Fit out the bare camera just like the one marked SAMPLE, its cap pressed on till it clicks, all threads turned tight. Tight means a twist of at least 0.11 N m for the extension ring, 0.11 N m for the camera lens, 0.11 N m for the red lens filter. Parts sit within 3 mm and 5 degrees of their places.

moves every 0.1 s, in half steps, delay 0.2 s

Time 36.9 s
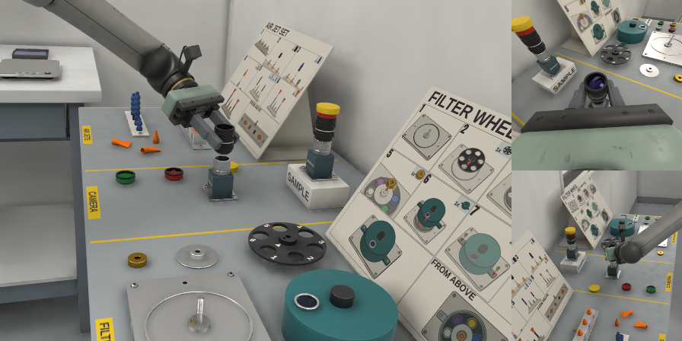C523 R493582471568548444437500423037e398511446

R500520502
R500504500502500500500
R502504500502500502500
hold
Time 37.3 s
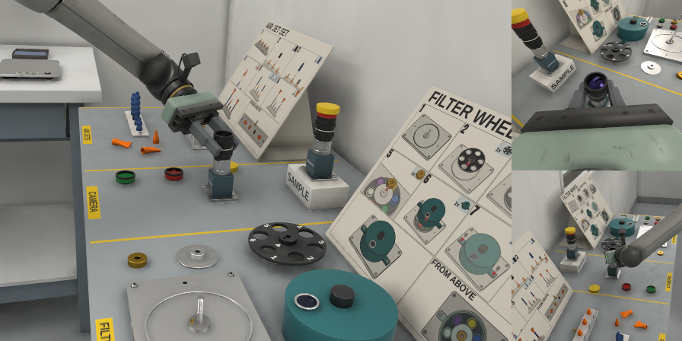C523 R493585471568548444437500423037e399513447

R502504500502500500518
hold
hold
hold
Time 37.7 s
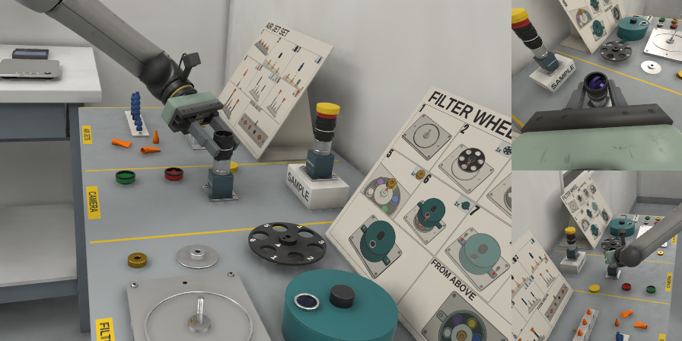C523 R493586472568548444437500423055e399513447

R498500500499500504500
R500500500501494518500
R500500500503486535500
R500500498503478547500
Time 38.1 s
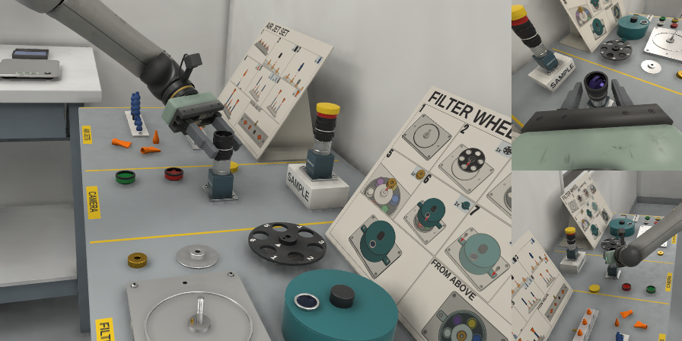C523 R493586472566552446438496421055e400512445

R498500502505472556500
R498500502509468558500
R498498502511464556500
R497498504514462555500
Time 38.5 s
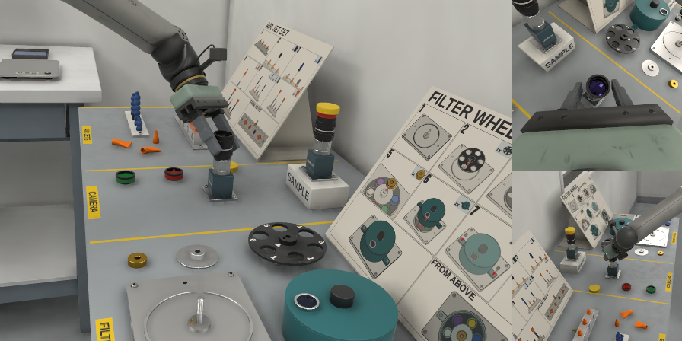C523 R492586472546580462465478409055e407506433

R497496504516460553500
R495498503519458549500
R495496503521454546500
R495494503522442542500
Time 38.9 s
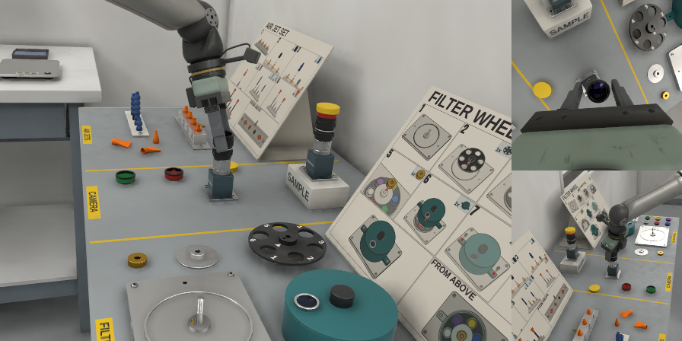C523 R491585473523596481499481402055e416507421

R498496502519430535500
R498498502511430522500
R498500502504440511500
R498500500501464504500
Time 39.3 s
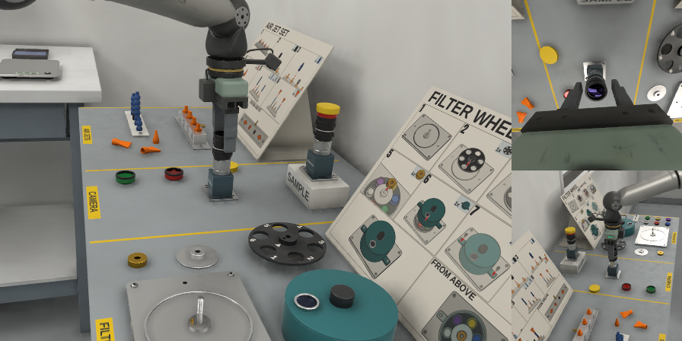C523 R491584473502600499549498413055e425512412

hold
R500500500500498500500
hold
hold
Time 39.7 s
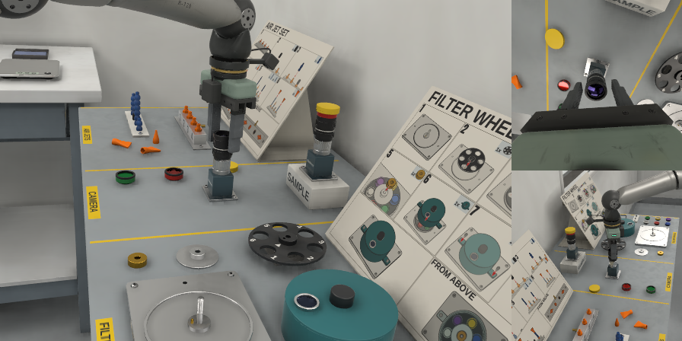C523 R491584473500600500562500422055e426513411

R500500500500500500460
R500500500500500500460
R500500500500502500460
hold
R500502498500506500500
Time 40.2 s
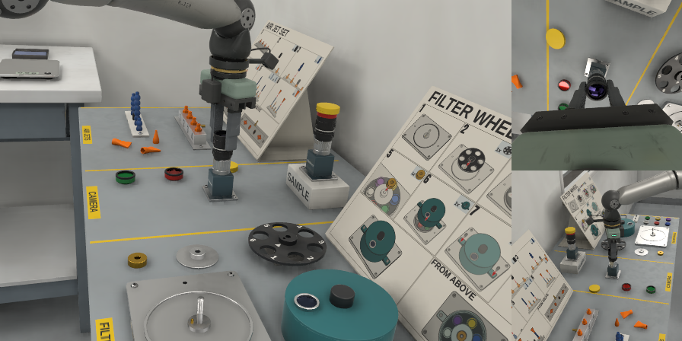C523 R490584473500600500562500422037e426513411

R500502498500534500500
R500502498500566500500
R500502498500588500500
R500502498500602500500
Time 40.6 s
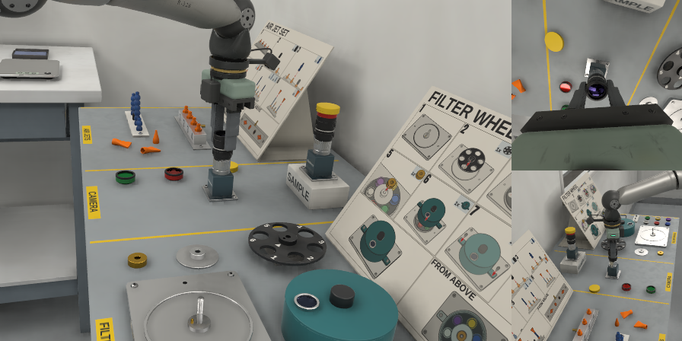C523 R490584473500600500546500411037e425512412

R500502498500608500500
R500502498500610500500
R500502500500610500500
R500502500500608500500
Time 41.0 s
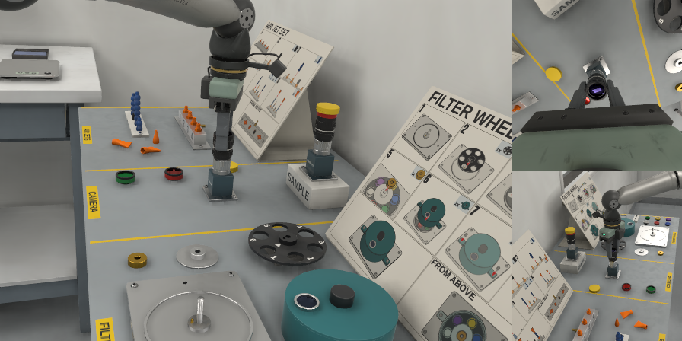C523 R490584473500600500471500404037e422510415

R500502500500606500500
R502502500500608500500
R502502500500608500500
R502502500500608500500
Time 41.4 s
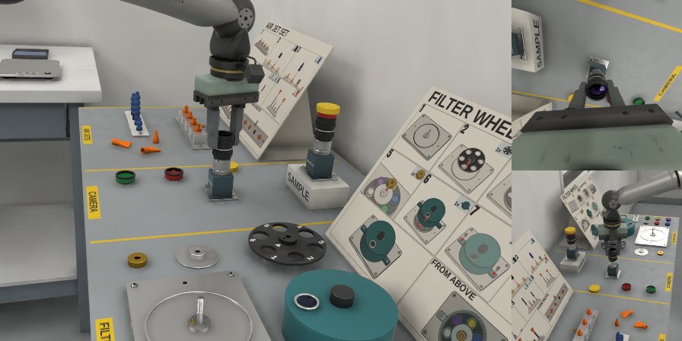C523 R490584473500600500409500458037e420509419

R502502500500608500500
R502502500500608500500
R502502500500608500500
R502502500500608500500
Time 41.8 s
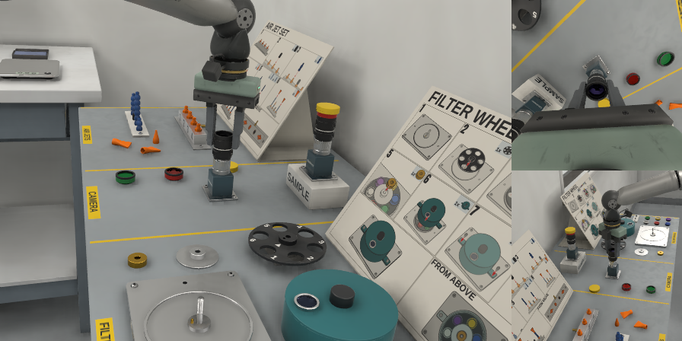C523 R490584473500600500413500549037e417509423

R502502498500608500500
R502502498500608500500
R502502498500608500500
R502502498500608500500
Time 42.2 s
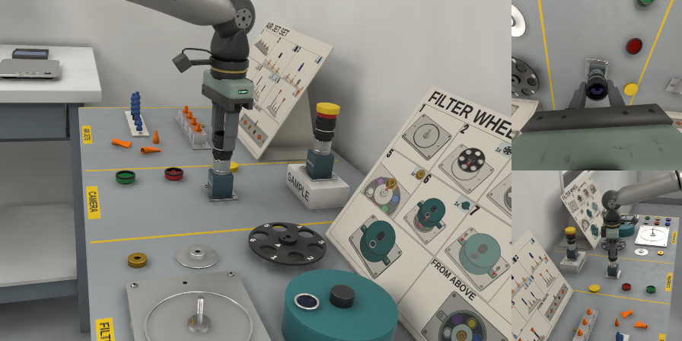C523 R490584473500600500468500595037e415509426

R502502498500608500500
R502502498500608500500
R502502498500608500500
R502502498500608500500
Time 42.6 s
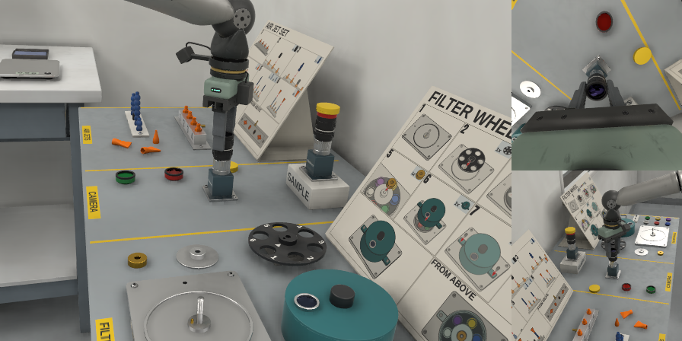C523 R490584473500600500548500587037e412509430

R502502498500608500500
R502502498500608500500
R502502498500608500500
R502502498500608500500
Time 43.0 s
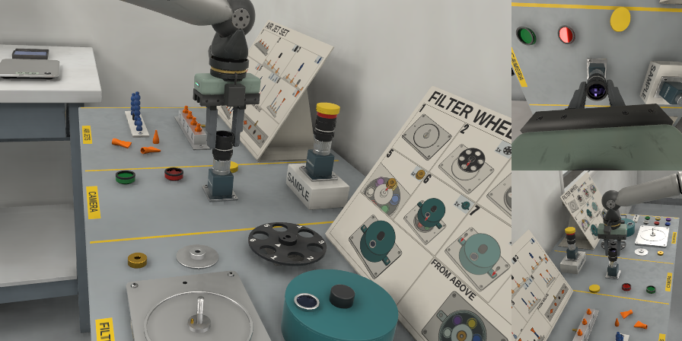C523 R490584473500600500597500523037e410510434

R500502498500608500500
R500502498500606500500
R500502498500596502500
R500502498500578500500
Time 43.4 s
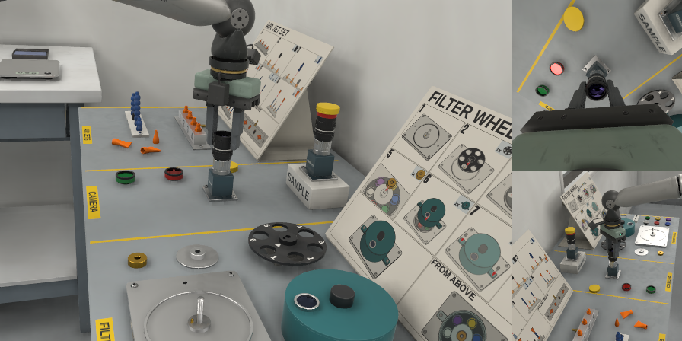C523 R490584473500600500582500443037e408512437

R500502498500544500500
R500502498500516502500
hold
hold
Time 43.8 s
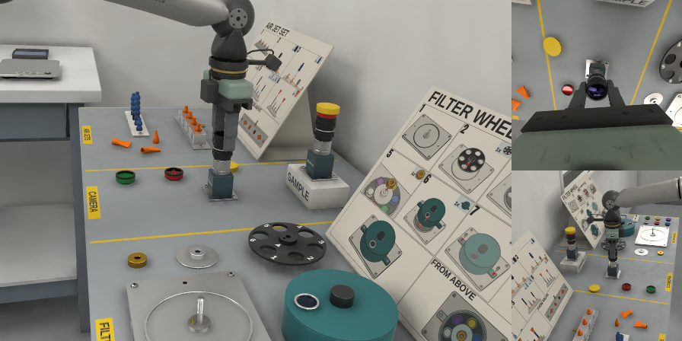C523 R490584473500600500547500412037e407513439

R500502498500498500511
hold
hold
hold
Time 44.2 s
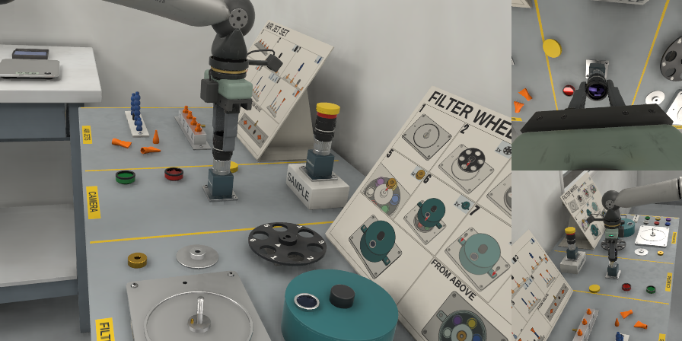C523 R491584473500600500546500411048e407513439

R500500502500494500500
R500500502500466500500
R500500500500434500500
R500498498500412500500
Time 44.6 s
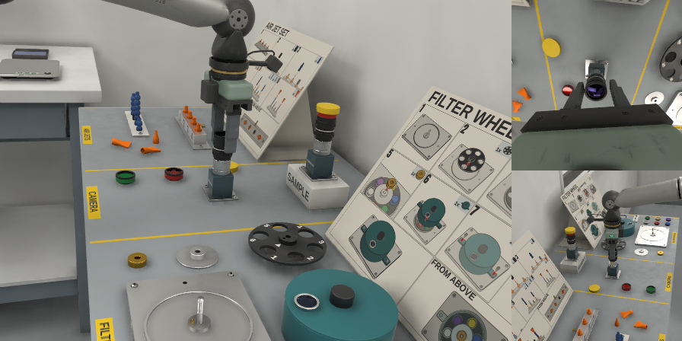C523 R491584473500600500551500414048e408512439

R500498500500398500500
R500500502500392500500
R500500500500392500500
R500500500500392500500
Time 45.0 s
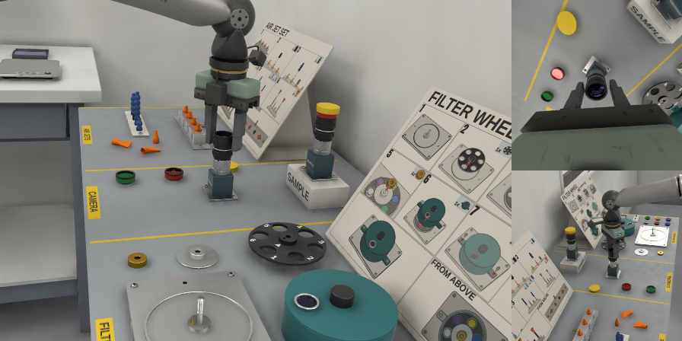C523 R491584473500600500595500468048e410511435

R500500500500392500500
R500500500500394500500
R500500500500394500500
R500500500500392500500
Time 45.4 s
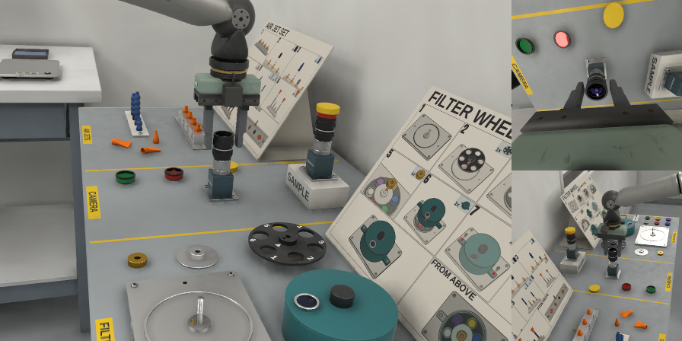C523 R491584473500600500587500549048e412509431

R500500500500392500500
R500500500500392500500
R500500500500392500500
R500500500500392500500
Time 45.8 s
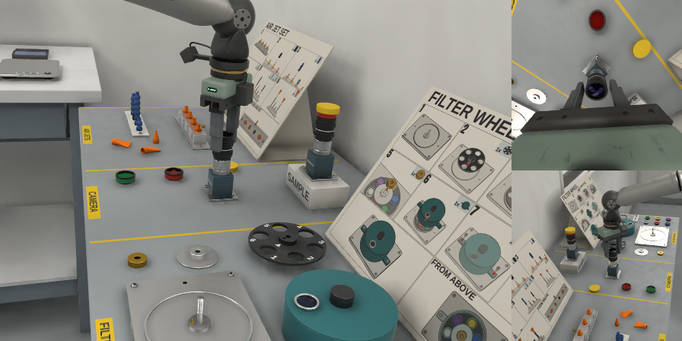C523 R491584473500600500522500598048e414509427

R500500498500392500500
R500500500500392500500
R498500500500394500500
R500500500500392500500
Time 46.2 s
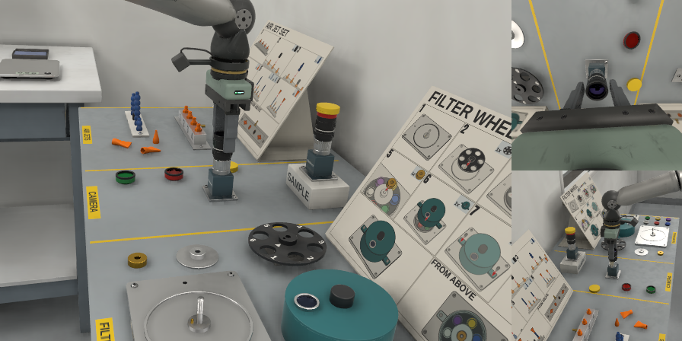C523 R491584473500600500434500575048e417509423

R500500500500392500500
R500500500500392500500
R500500500500392500500
R500500500500394500500
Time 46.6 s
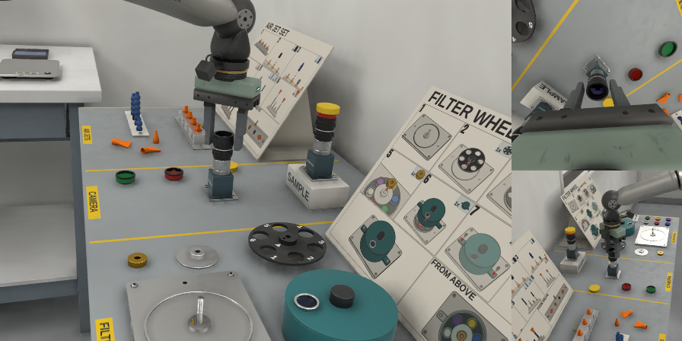C523 R490584473500600500401500512048e419509420

R500502500500392500500
R500502500500392500500
R500500500500394500500
R500498500500392500500
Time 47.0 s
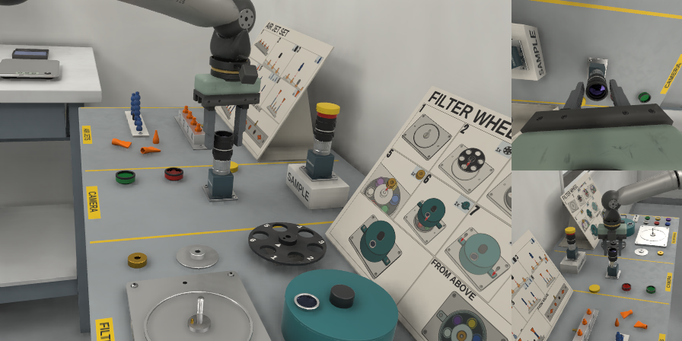C523 R490584473500600500425500434048e422510416

R500500500500392500500
R500502500500392500500
R500500500502394500500
R500500500502406500500
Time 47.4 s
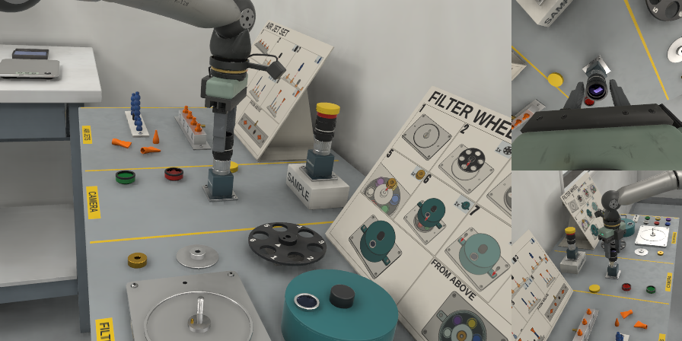C523 R491584473500600499498499400048e424512413

R500500500500422500500
R500500502500456500500
R500500500500486500500
hold
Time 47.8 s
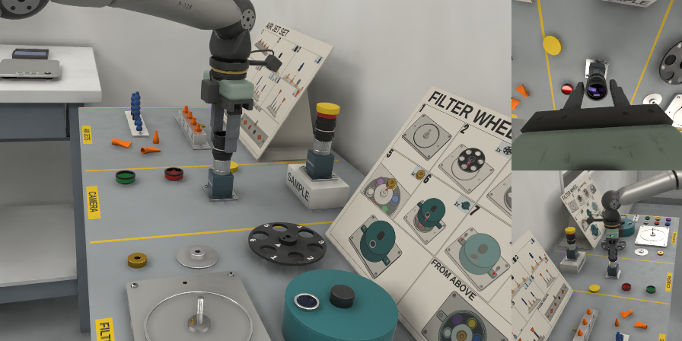C523 R490584473500600500560500420048e426513411

hold
R500500500500502500460
R500500500500500500460
R500500500500500500463
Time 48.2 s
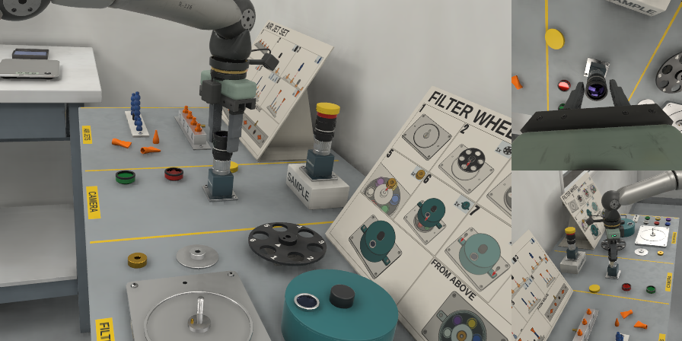C523 R490584473500600500562500421045e426513411

hold
R500500500500506500500
R500500500500532500500
R500500500500564500500
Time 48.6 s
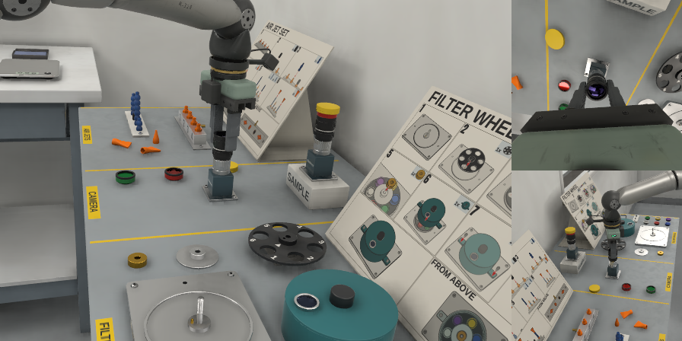C523 R490584473500600500561500421037e426513411

R500500500500588500500
R500500500500602500500
R500500500500606500500
R500500500500608500500
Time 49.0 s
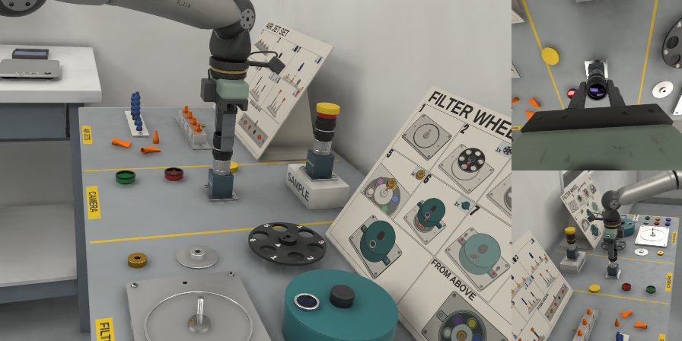C523 R490584473500600500512500401037e424512413

R500500500500608500500
R500500500500608500500
R500500500500608500500
R500500500500608500500
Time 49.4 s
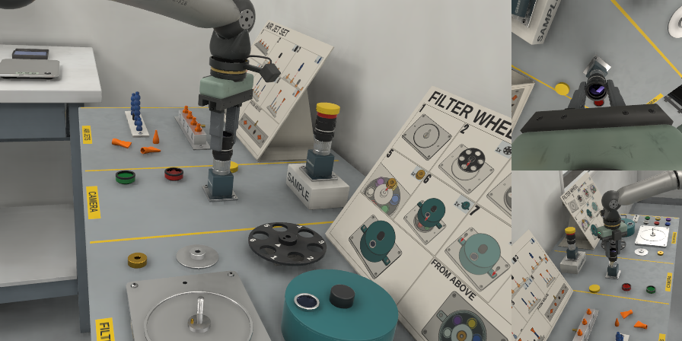C523 R490584473500600500434500425037e421510417

R500500500500608500500
R500500500500608500500
R500500500500608500500
R500500500498608500500
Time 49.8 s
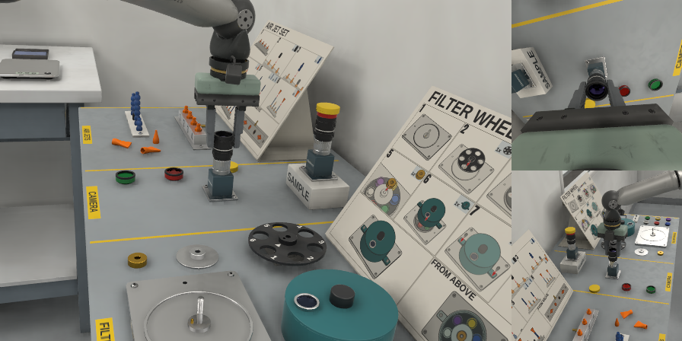C523 R490584473500600500400500498037e419509420

R500500500500608500500
R500500500500608500500
R500500500500606500500
R500500500500606500500
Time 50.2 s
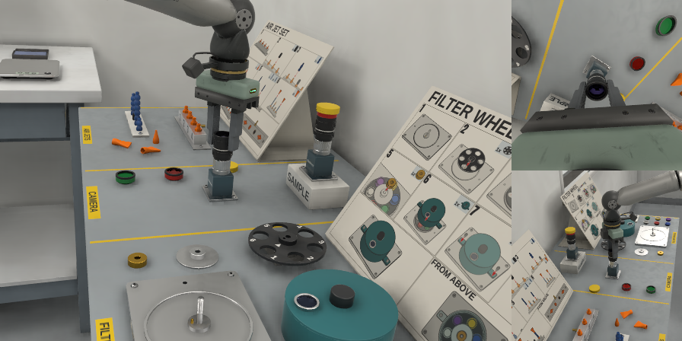C523 R490584473500600500432500573037e416509424

R500500500500608500500
R500500500500608500500
R500500500500608500500
R500500500500608500500
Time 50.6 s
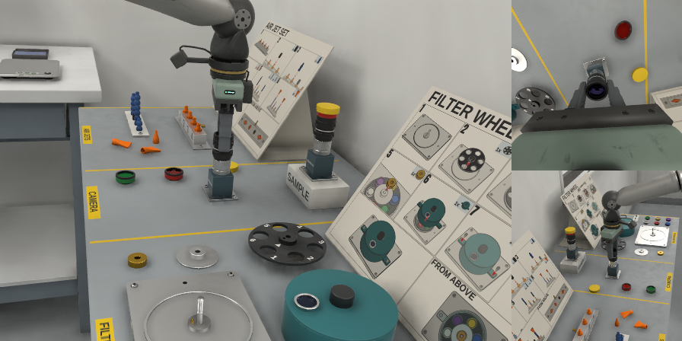C523 R490584473500600500508500600037e414509428

R500500500500608500500
R500500500500608500500
R500500500500608500500
R500500500500608500500
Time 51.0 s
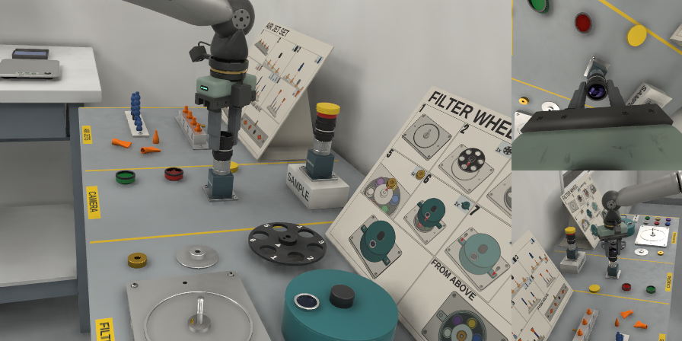C523 R490584473500600500580500561037e411509432

R500500500500608500500
R500500500500608500500
R500500500500608500500
R500500500500606500500
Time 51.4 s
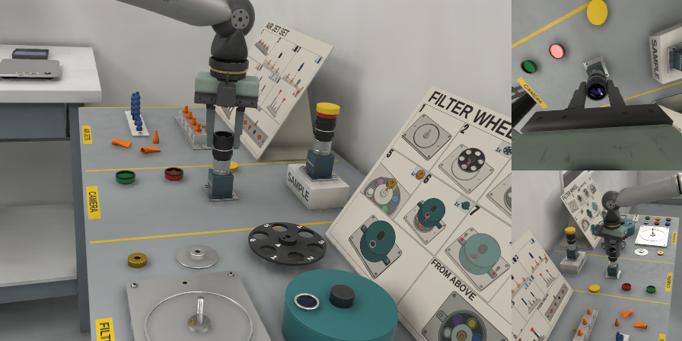C523 R490584473500600500598500481037e409511435

R500500500500594500500
R500500500500576500500
R500500500500544500500
hold
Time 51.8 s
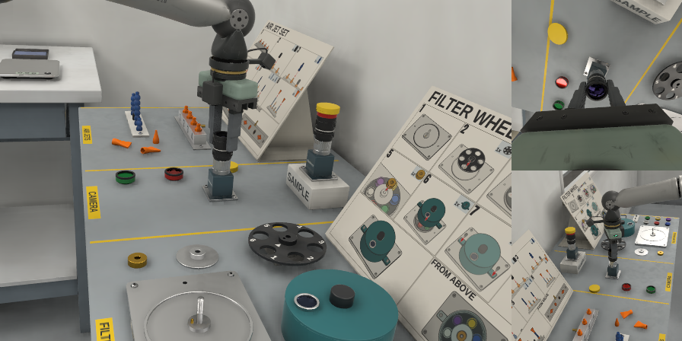C523 R490584473500600500554500416037e408513439

R500500500500502500500
hold
R500500500500500500510
hold
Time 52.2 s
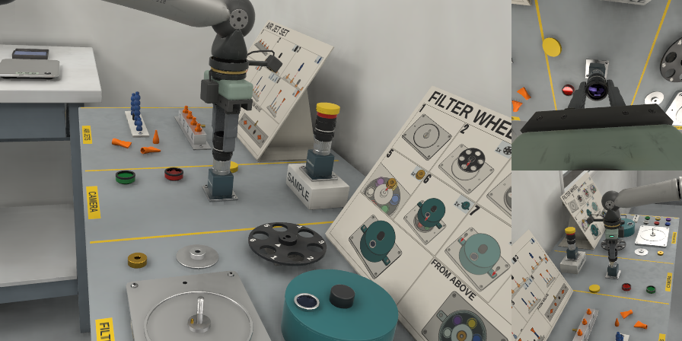C523 R490584473500600500548500412037e408513439

hold
hold
R500500500500494500500
R500500500500468500500
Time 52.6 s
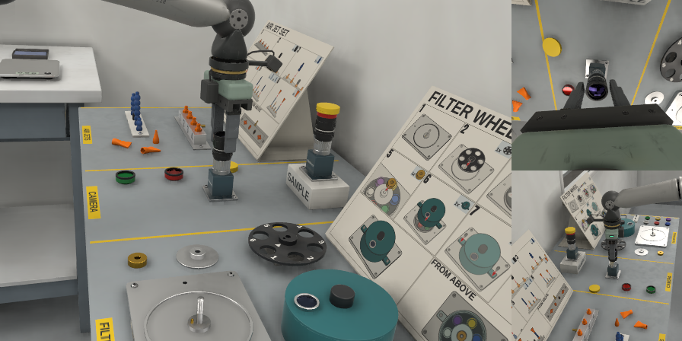C523 R490584473500600500548500412047e408513439

R500500498500440500500
R500500498500416500500
R500500502500398500500
R500500500500392500500e506496489
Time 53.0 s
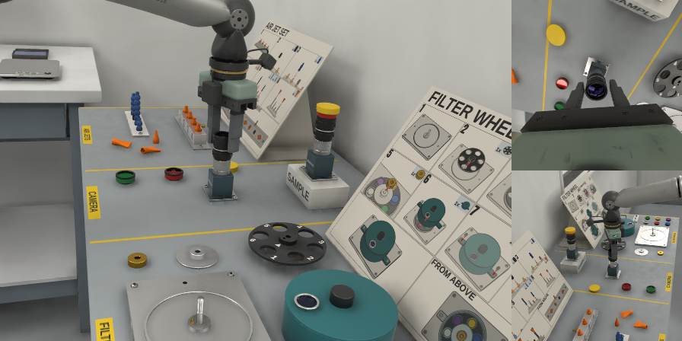C523 R490584473500600500580500440047e409512437

R500500500500392500500
R500500500500392500500
R500500500500392502500
R500500500500392502500
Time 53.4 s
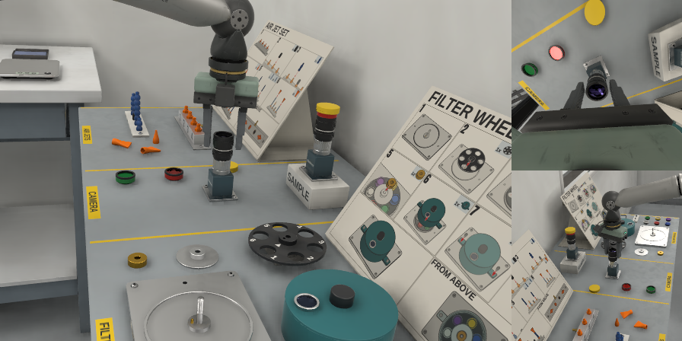C523 R490584473500600500596500529047e410510434

R500500500502392500500
R500500500502392500500
R500500500500394500500
R500500500500394500500
